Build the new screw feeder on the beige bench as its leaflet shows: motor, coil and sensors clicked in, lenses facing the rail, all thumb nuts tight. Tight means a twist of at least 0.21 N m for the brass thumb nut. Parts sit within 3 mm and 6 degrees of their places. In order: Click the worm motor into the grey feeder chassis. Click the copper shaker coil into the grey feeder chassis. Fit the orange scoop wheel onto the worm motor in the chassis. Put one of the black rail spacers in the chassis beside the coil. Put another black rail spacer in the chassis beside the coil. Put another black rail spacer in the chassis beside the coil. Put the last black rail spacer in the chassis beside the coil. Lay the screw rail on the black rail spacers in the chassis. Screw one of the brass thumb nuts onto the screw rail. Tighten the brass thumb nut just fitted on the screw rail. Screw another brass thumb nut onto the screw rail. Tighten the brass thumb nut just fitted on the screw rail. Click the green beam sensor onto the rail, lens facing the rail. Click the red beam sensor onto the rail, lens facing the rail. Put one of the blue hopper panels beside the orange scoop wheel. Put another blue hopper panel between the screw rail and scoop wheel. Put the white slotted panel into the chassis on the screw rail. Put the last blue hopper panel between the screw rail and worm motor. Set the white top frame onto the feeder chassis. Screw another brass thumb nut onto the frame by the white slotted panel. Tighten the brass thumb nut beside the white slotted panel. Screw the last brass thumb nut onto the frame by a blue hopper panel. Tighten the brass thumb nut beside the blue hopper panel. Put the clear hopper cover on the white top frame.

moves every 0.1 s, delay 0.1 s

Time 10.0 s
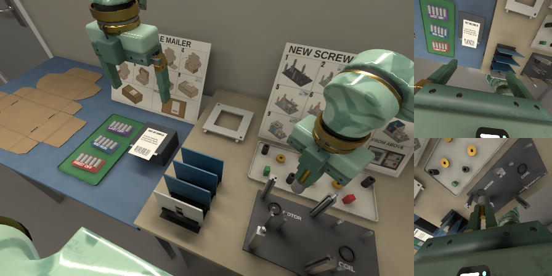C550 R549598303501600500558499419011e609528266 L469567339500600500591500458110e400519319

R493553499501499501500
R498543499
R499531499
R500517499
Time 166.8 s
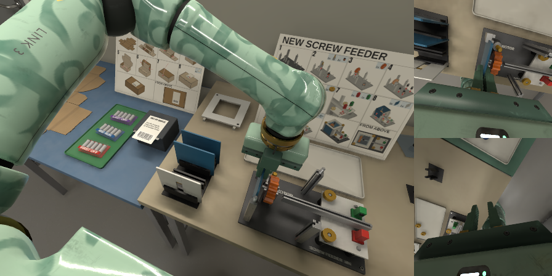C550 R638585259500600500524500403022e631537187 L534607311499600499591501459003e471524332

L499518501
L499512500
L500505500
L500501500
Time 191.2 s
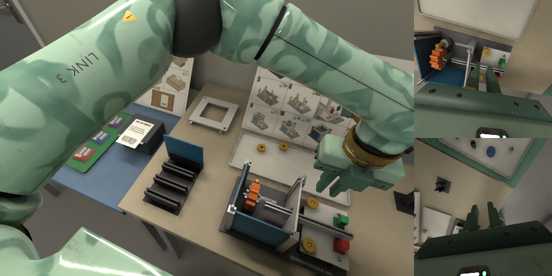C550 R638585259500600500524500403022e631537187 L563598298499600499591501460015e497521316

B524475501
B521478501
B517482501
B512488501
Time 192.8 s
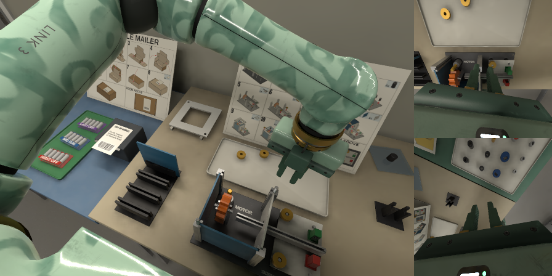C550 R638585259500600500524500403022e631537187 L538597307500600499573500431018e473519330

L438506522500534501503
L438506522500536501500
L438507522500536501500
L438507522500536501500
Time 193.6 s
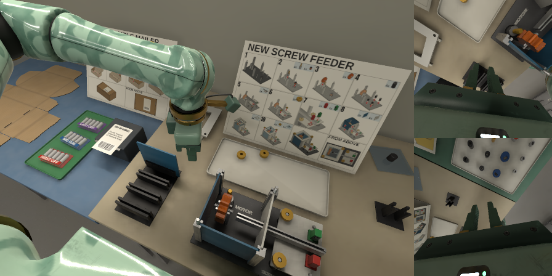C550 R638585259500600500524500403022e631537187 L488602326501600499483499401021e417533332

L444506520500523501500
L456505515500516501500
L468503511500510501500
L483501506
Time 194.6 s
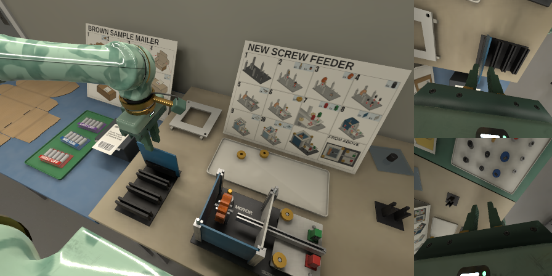C550 R638585259500600500524500403022e631537187 L469604334500600499459499409021e399538321

hold
hold
hold
L502502498500501500500
L504506497
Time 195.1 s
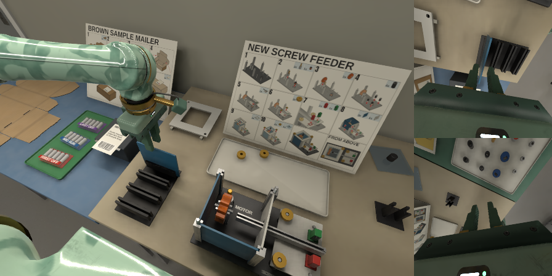C550 R638585259500600500524500403022e631537187 L469604334500600499459499409021e399538322

L503514498
L501521499
L500522500
L500517500
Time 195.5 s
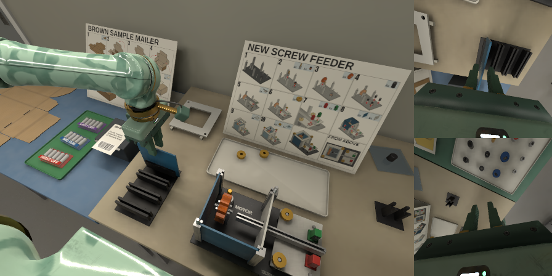C550 R638585259500600500524500403022e631537187 L470611333500600499458499409021e401541323

L499509500
L499503500501500500500
hold
L500499499500500500479
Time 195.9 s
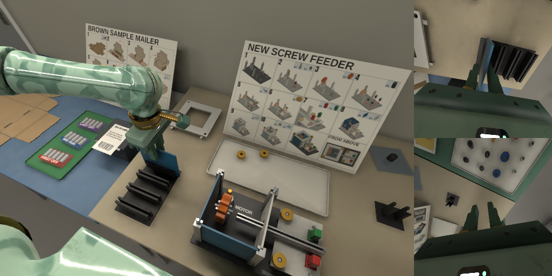C550 R638585259500600500524500403022e631537187 L470614333500600500458500409021e401542323

hold
hold
L500500500
hold
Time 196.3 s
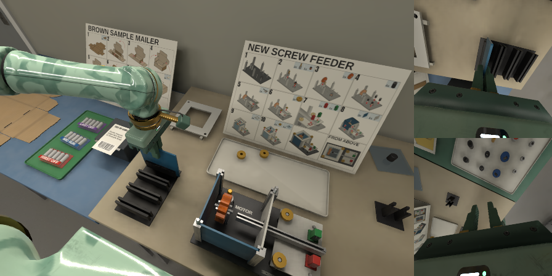C550 R638585259500600500524500403022e631537187 L470614333500600499458499409003e401542323

hold
L500490500
L501478499
L503462498
L507452497
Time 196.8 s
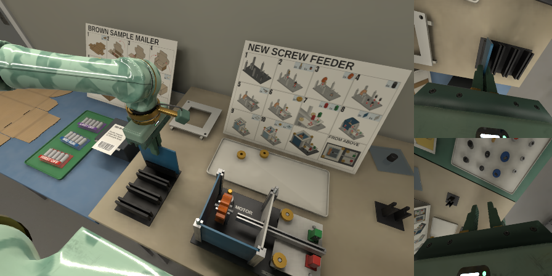C550 R638585259500600500524500403022e631537187 L470608333500600500458499409003e400540323

L517447493
L528448488
L539456483
L548467480
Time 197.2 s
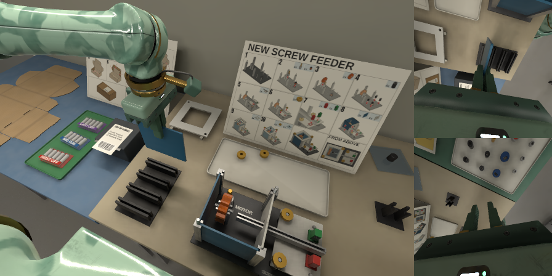C550 R638585259500600500524500403022e631537187 L481586329499600500458500409003e409528327

L554478477
L556485476500500499500
L557489475
L556490474
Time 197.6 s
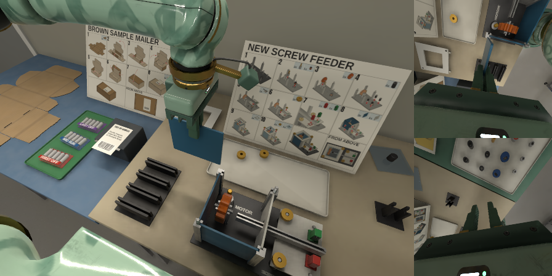C550 R638585259500600500524500403022e631537187 L500579320499600500458499409003e426520332

L554493475
L549496478
L538501483
L525505489
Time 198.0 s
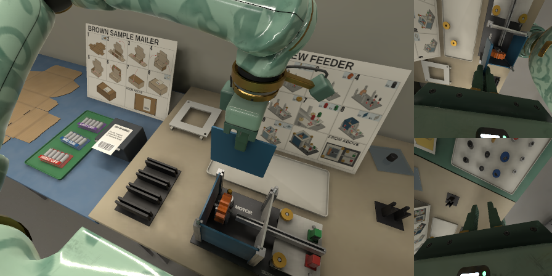C550 R638585259500600500524500403022e631537187 L522578310498600500458499409003e454514333

L512505494
hold
hold
hold
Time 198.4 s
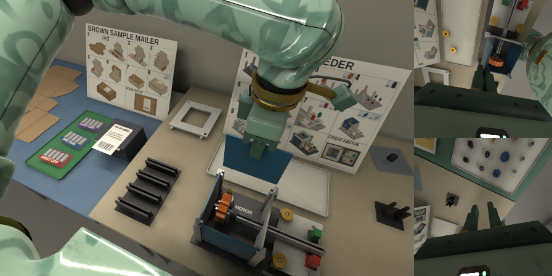C550 R638585259500600500524500403022e631537187 L525579308499600500458499409003e458515333

L500500500
L500502499
L499507499
L499511499
L499513500
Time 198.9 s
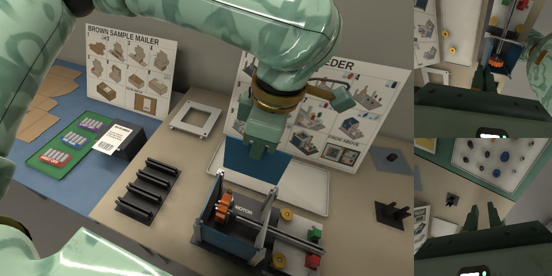C550 R638585259500600500524500403022e631537187 L525581308499600500458500409003e458517333

L500513500
L500511500501499500500
L500505501
L500501499500500500500
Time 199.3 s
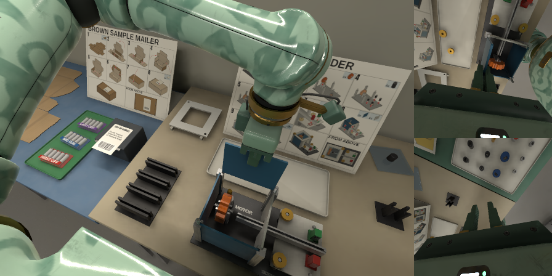C550 R638585259500600500524500403022e631537187 L525586308499600500459500409003e459519334

L499501498
L499502499
L500503500
hold
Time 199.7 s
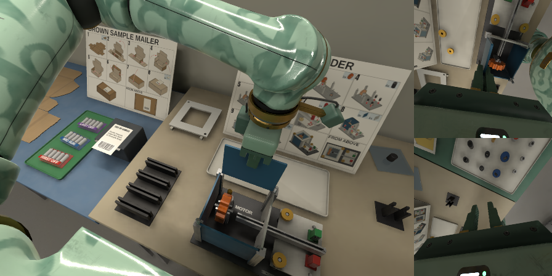C550 R638585259500600500524500403022e631537187 L525587308499600500459500409003e459520334

hold
hold
L500509500
L500519500
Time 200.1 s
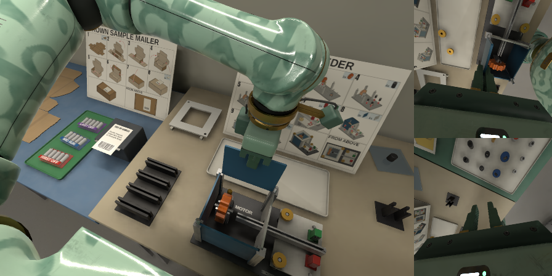C550 R638585259500600500524500403022e631537187 L525588308499600500459500409003e459521334

L500527500
L499530500
L499532500
L499531500501500500500
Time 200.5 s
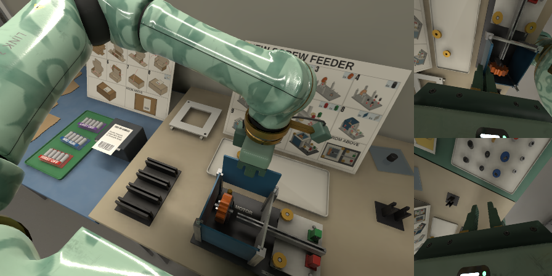C550 R638585259500600500524500403022e631537187 L525598308499600500458499409003e460527335

L499528500
L499525500
L499518500
L499512500
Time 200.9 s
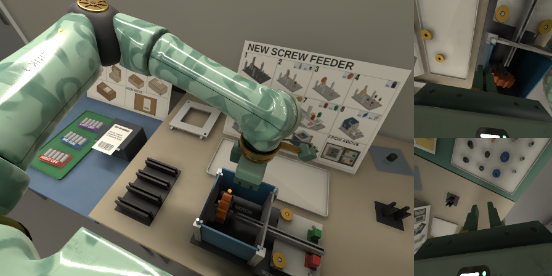C550 R638585259500600500524500403022e631537187 L525610308499600500458500409003e461536336

L499506500
hold
hold
L499500500500500501511
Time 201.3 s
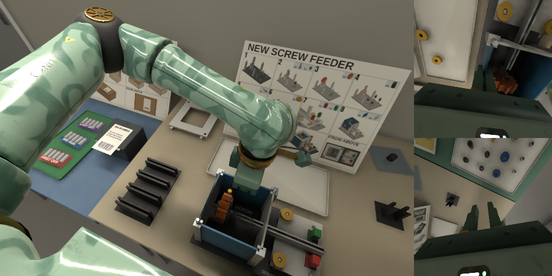C550 R638585259500600500524500403022e631537187 L525613308500600500458500409003e462538336

hold
hold
L500499500
L500497500
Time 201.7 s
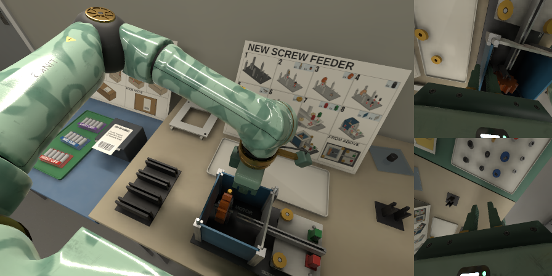C550 R638585259500600500524500403022e631537187 L525613308499600500459499409014e462538336

L500488500
L500476500
L500461500
L497453504500500499509
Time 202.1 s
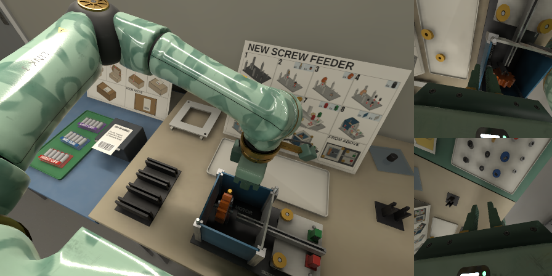C550 R638585259500600500524500403022e631537187 L525604308499600500458500409014e461531335

L487464520
L477484537500500500506
L471507548
L469522550499500501508
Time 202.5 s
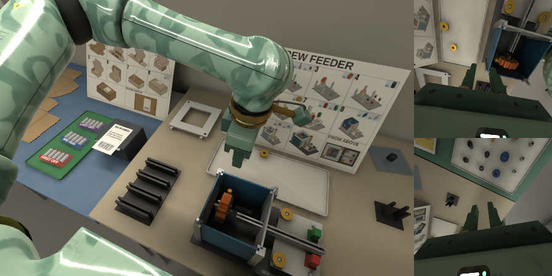C550 R638585259500600500524500403022e631537187 L518596321500600500458500409030e449528337

L469529550
L469530549500500500507
L469530549
L469529550501500500503
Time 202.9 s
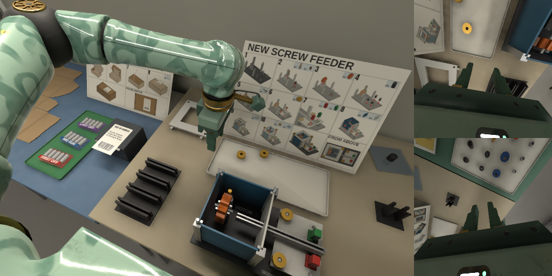C550 R638585259500600500524500403022e631537187 L506608342500600499458499409045e436539337

L469529550
L470529549
L471528547
L473526543501500500500
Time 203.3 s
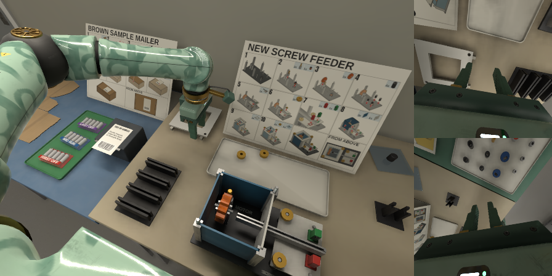C550 R638585259500600500524500403022e631537187 L494620363500600499458499409048e430547335

L479521534
L485514524
L492507513501500500500
hold
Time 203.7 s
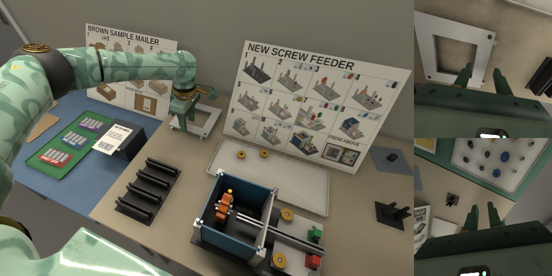C550 R638585259500600500524500403022e631537187 L488627374500600499458499409048e431552335

hold
hold
hold
L503502500
L505504501
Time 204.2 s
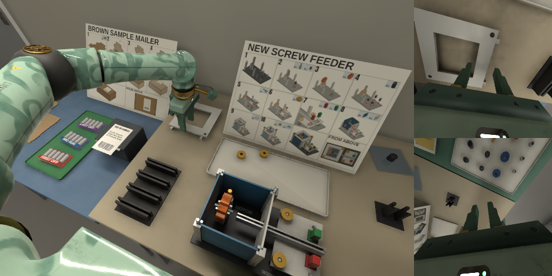C550 R638585259500600500524500403022e631537187 L488627374500600500458500409048e431552335

L504507501
L502508500
L500509499
L499508500
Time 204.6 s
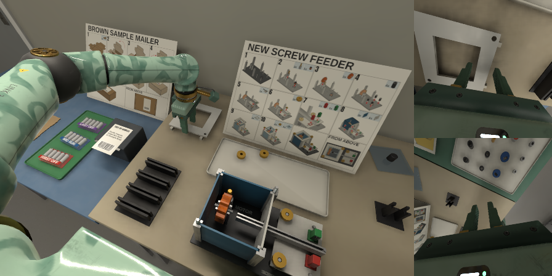C550 R638585259500600500524500403022e631537187 L489630374500600500458500409048e433554335

L500505500
hold
hold
L499499499500500500460
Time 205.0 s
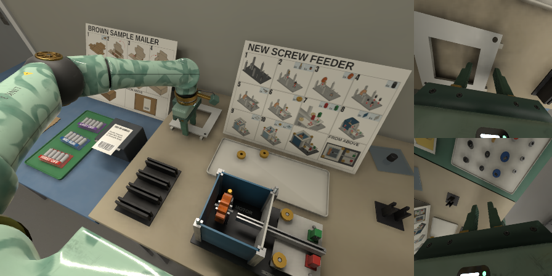C550 R638585259500600500524500403022e631537187 L489632374500600500458500409048e433555335

L499499500500500500460
L500499500500500500466
hold
hold
